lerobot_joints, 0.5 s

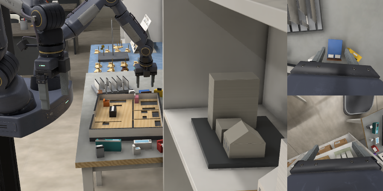R joints -4 9 -31 91 -14 72 -23, 386 -430 338, 0 0 -100, 0 100 0, 110. L joints 32 43 -12 89 -42 37 -74, 389 558 65, -12 28 -95, 92 39 0, 64. Torso joints 590. Base. Camera 888 -1392 709, -24 91 -33, 97 25 -2
{"right_j1.pos": -4.3, "right_j2.pos": 8.7, "right_j3.pos": -31.5, "right_j4.pos": 91.5, "right_j5.pos": -14.0, "right_j6.pos": 72.5, "right_j7.pos": -23.3, "right_grip.pos": 100, "left_j1.pos": 31.6, "left_j2.pos": 43.2, "left_j3.pos": -12.3, "left_j4.pos": 89.0, "left_j5.pos": -41.9, "left_j6.pos": 37.4, "left_j7.pos": -73.9, "left_grip.pos": 58, "t1.pos": 589.8, "forward.pos": 0.0, "left.pos": 0.0, "turn_left.pos": 0.0}

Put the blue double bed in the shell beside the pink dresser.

{"right_j1.pos": -4.3, "right_j2.pos": 8.7, "right_j3.pos": -31.4, "right_j4.pos": 91.4, "right_j5.pos": -14.0, "right_j6.pos": 72.5, "right_j7.pos": -23.3, "right_grip.pos": 100, "left_j1.pos": 31.7, "left_j2.pos": 44.5, "left_j3.pos": -12.8, "left_j4.pos": 88.7, "left_j5.pos": -42.1, "left_j6.pos": 36.5, "left_j7.pos": -72.9, "left_grip.pos": 58, "t1.pos": 589.7, "forward.pos": -0.2, "left.pos": -0.1, "turn_left.pos": 0.0}
